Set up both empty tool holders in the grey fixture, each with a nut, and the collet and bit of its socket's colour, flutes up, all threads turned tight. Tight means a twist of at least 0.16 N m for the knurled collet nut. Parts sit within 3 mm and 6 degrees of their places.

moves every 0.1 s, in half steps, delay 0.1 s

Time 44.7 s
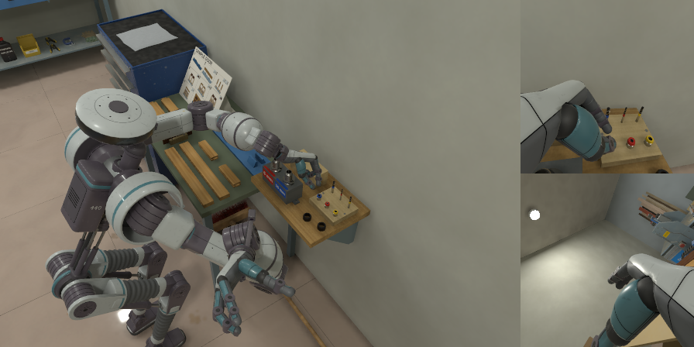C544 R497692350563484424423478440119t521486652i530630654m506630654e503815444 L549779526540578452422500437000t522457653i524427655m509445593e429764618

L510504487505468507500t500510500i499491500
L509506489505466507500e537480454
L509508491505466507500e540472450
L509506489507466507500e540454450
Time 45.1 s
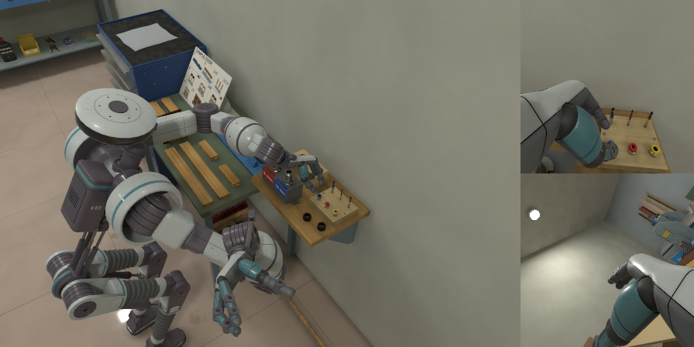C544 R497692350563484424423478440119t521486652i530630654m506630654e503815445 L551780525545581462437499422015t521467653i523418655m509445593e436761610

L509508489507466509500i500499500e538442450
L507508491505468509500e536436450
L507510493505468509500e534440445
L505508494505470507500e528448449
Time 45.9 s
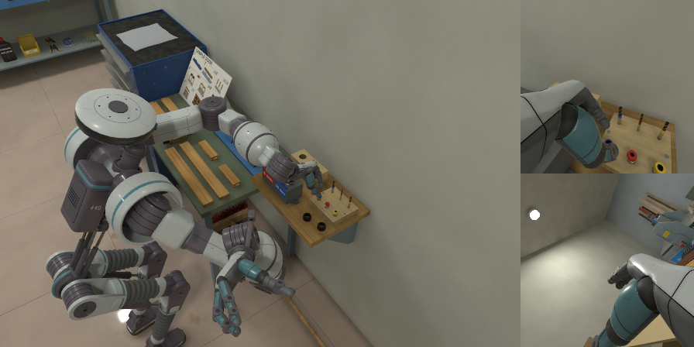C544 R497692350563484424423478440119t521486652i530630654m506630654e503815445 L554783523548586485470500404017t521468653i523416655m509445593e448744594

L500510498
L500520498
L500528500
L500528500t500498500i500502500
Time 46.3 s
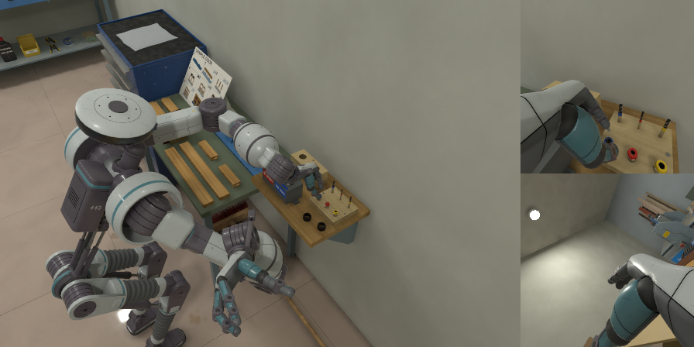C544 R497692350563484424423478440119t521486652i530630654m506630654e503815445 L554786523548587485470500405017t521468653i523416655m509445593e448745594

L500526500t500497499i500504499
L500522500t501494499i501507499m500500497
L500514500t500498500i500503500m500501500e500500500
L500506500t500496501i501504501m500500501
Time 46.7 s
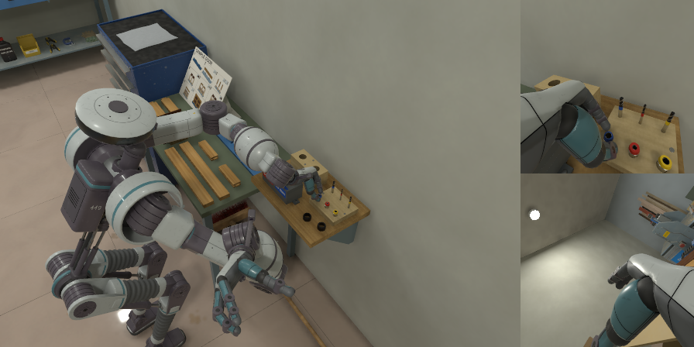C544 R497692350563484424423478440119t521486652i530630654m506630654e503815445 L554790523548587485470500405012t522465652i523420654m509445592e448749594

Lt499494501i500503501
L500502500500498500500t499492500i500505500
Lt500495500i501505500
Lt500499499i500504499
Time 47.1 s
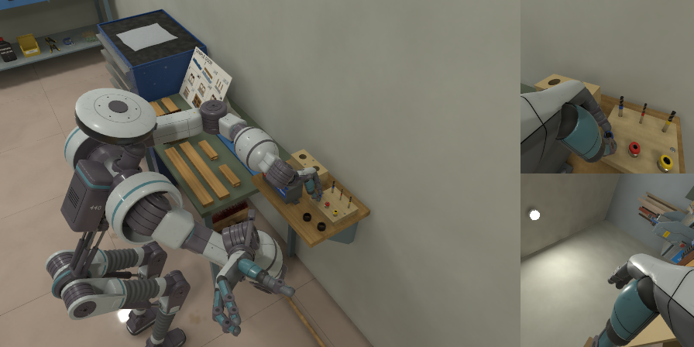C544 R497692350563484424423478440119t521486652i530630654m506630654e503815445 L554791523548586485471500404005t521459653i524424656m509445593e448748593

Lt500496499i501508498m500500498
Lt501492497i502510496m500501496
L500498500t501490497i502510497
L500490500t501489497m500500496
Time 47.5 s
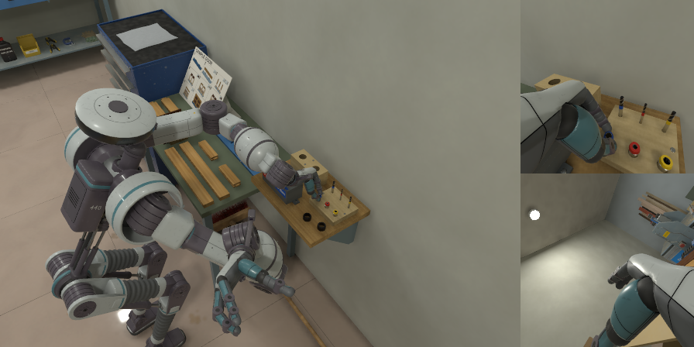C544 R497692350563484424423478440119t521486652i530630654m506630654e503815445 L554791523548587485471500404003t521460653i524427655m509446590e448748593

L500478500m500500496
L498472500500502500500m500500496
L496470502m500500496
L487464507502504500500e492474515
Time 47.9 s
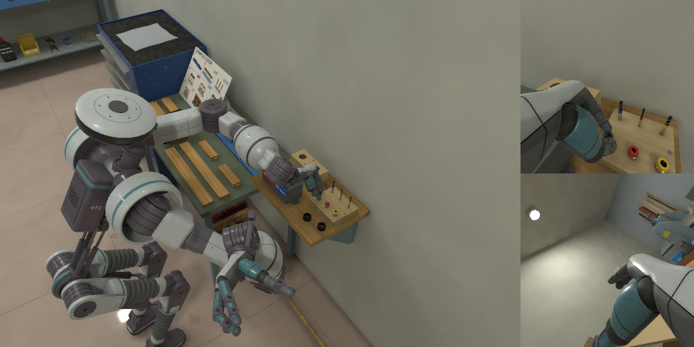C544 R497692350563484424423478440119t521486652i530630654m506630654e503815445 L553787523548586485470500405003t521459653i524426655m509446586e448747594

L477456511500506500500i501510497m500500496e485446528
L462442520500506500500e475430542
L447432524500508500500m500500496e466432551
L439430527500510500500e455420557
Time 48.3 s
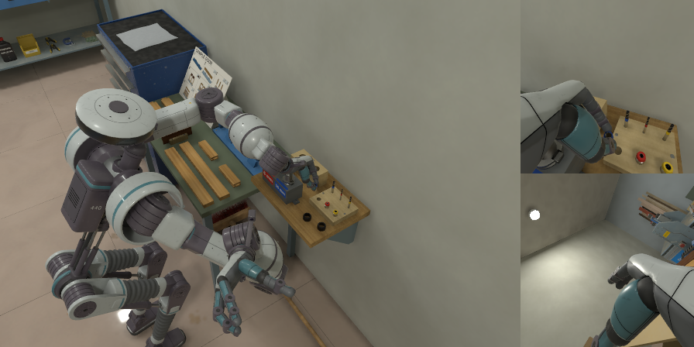C544 R497692350563484424423478440119t521486652i530630654m506630654e503815444 L549778525548586484467501406003t521459653i524426655m509446582e445737599

L434432531500512502500m500499498e449426561
L430438534500512502500e447446560
L430446534500510502500e447466560
L436474531500510502500e454490553
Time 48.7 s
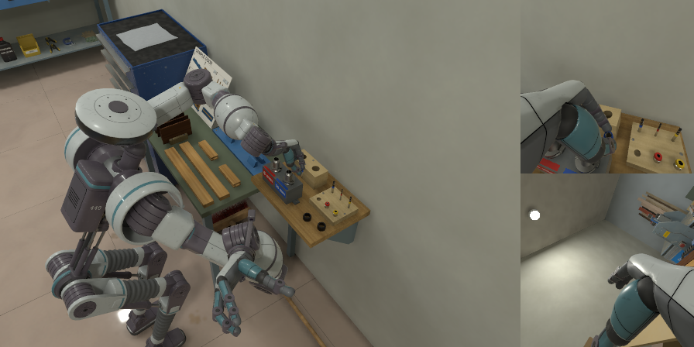C544 R497692350563484424423478440119t521486652i530630654m506630654e503815444 L532762533547586480459501409003t521459653i524426655m509445579e434722612

L447502524500508502500e463504544
L470512513
L492506503
hold
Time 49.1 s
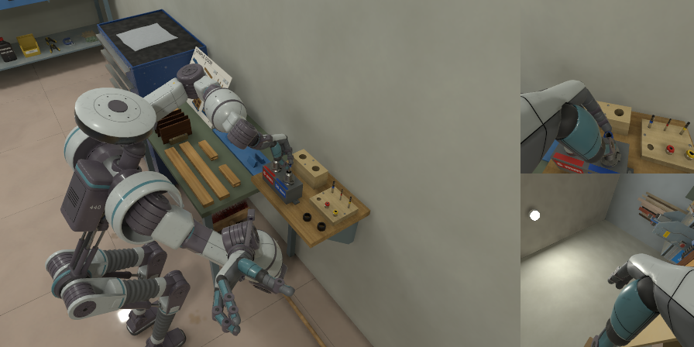C544 R496692350563484424423478440119t521486652i530630654m506630654e502815445 L523761537546586478455501411003t521459653i524426655m509445579e426721621

hold
hold
L498504500
L500508500500502500500
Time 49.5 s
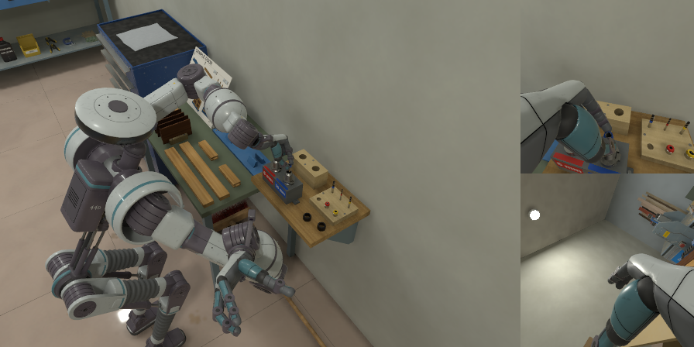C544 R497692350563484424423478440119t521486652i530630654m506630654e503815445 L523761536545586478455501411003t521459653i524426655m509445579e426721621

L500510500
L500510500
L500510500
L500510500
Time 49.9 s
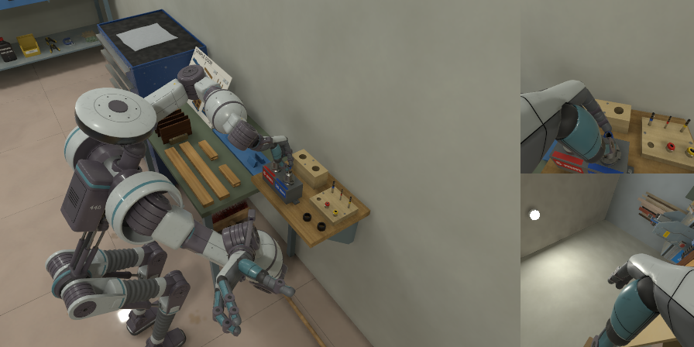C544 R497692350563484424423478440119t521486652i530630654m506630654e503815445 L523763536545586478454501411003t521459653i524426655m509445579e426723621

L500510500
L500510500
L500510500
L498510500
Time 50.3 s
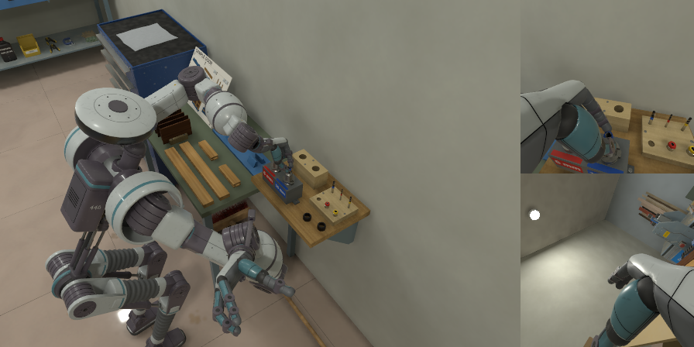C544 R497692350563484424423478440119t521486652i530630654m506630654e503815445 L523765536545586478454501411003t521459653i524426655m509445579e426724621

L498510500
L500510500
L502510500e500498500
L500508500
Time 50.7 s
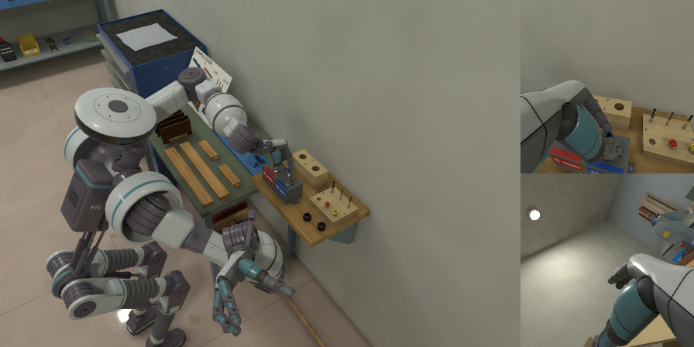C544 R497692350563484424423478440119t521486652i530630654m506630654e503815445 L523768536545586478454501411003t522459653i524426655m509445579e427726622

L500504500
hold
hold
hold
Lt501495499i501505499
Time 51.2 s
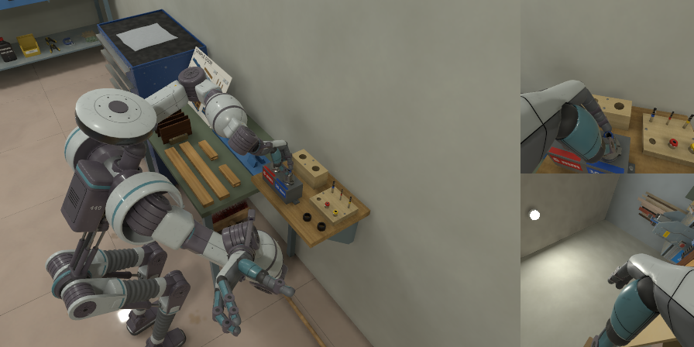C544 R497692350563484424423478440119t521486652i530630654m506630654e503815444 L523768536545586478454501411003t522459653i524426655m509445579e427725622

L500502500498498500500t499500500i500501500
Lt500501500i500499500
hold
Lt500501500i500499500
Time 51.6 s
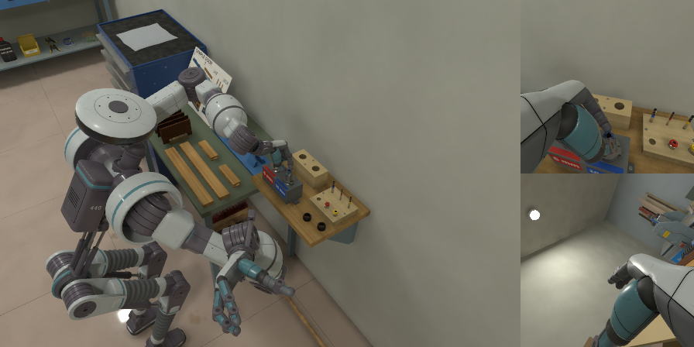C544 R497692350563484424423478440119t521486652i530630654m506630654e503815444 L523768536545586477455500411005t521460653i524425655m509445579e427726622

Lt500501500i500499500
Lt500505500i499494500m500500501
Lt500509500i498490499m500503504
Lt500507500i498489499m500501509
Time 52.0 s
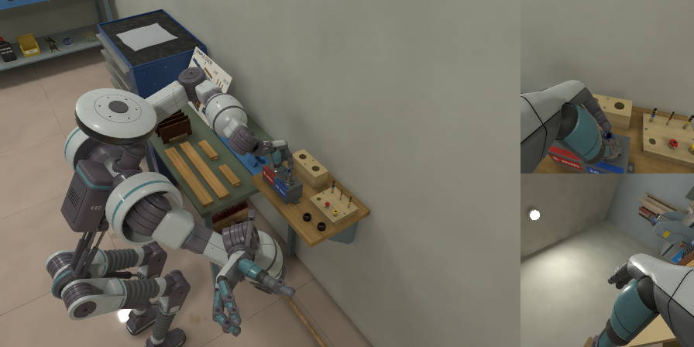C544 R497692350563484424423478440119t521486652i530630654m506630654e503815444 L523769536545586477455500411010t521463653i524422655m509445579e427726622

L502492498t500503500i499495500m500501507
L507470495i500500501m500499508
L520456486i500502500m500500503
L546468469500502500500i500502500m500500503e529478461
